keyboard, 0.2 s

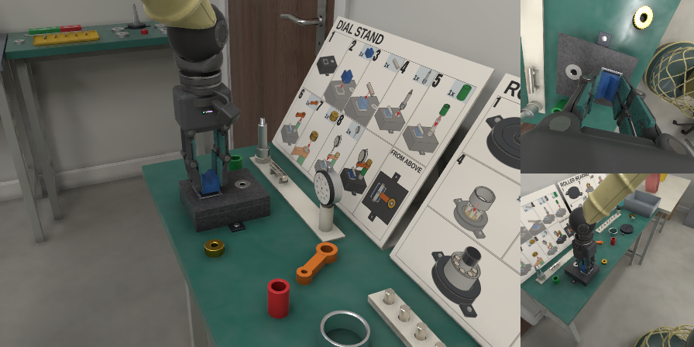R -92 383 714, 0 100 1, -92 0 -38, 30. Camera 460, 0 48 88, 100 1 0

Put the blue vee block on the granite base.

> a1 f3 s1 x10
